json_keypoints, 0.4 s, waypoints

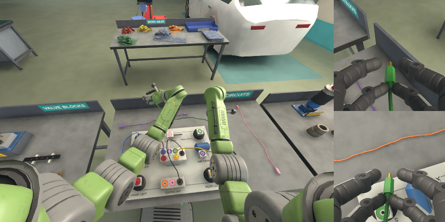R 510 -293 207, -6 -35 -93, -99 15 0, 19, tips 19 -17 147, 18 18 147, -18 6 144, -18 -12 147. L 671 148 266, 40 75 -52, 88 -48 -1, 19, tips 18 18 147, 18 -17 146, -18 -8 146, -18 11 147. Base. Camera 111 1 831, 63 2 -78, 3 -100 0
{"right": {"points": [516.6, -251.1, 319.4, 529.2, -296.3, 207.3, 490.8, -290.6, 207.4], "thumb": [18.5, -17.2, 146.6], "index": [18.4, 17.6, 146.8], "middle": [-18.4, 5.6, 143.8], "ring": [-18.4, -11.7, 146.9]}, "left": {"points": [622.8, 57.9, 329.4, 688.6, 138.4, 266.3, 654.2, 157.1, 266.5], "thumb": [18.4, 17.8, 146.8], "index": [18.4, -17.3, 146.3], "middle": [-18.4, -8.2, 146.0], "ring": [-18.4, 10.8, 146.6]}, "base": [0.0, 0.0, 0.000]}

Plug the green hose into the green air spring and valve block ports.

{"right": {"points": [516.3, -250.4, 319.8, 528.9, -295.7, 207.7, 490.5, -290.0, 207.8], "middle": [-18.4, -10.2, 135.1], "ring": [-18.4, 1.1, 141.7]}, "left": {"points": [618.2, 56.7, 335.3, 683.3, 134.5, 268.3, 649.6, 153.3, 268.5], "thumb": [18.4, 17.7, 146.1], "index": [18.4, -17.3, 146.5], "middle": [-18.4, 13.8, 133.4], "ring": [-18.4, -6.6, 138.3]}, "base": [0.0, -0.1, 0.000]}
